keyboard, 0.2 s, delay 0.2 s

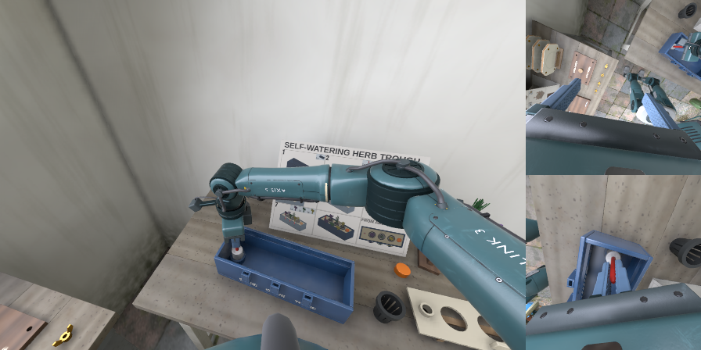R -73 484 330, 0 100 -1, -16 1 99, 9. L -407 93 216, 0 100 0, 100 0 -6, 110. Base. Head 4 38. Camera 578, 0 62 79, 100 0 0

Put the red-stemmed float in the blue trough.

R> f4 x2
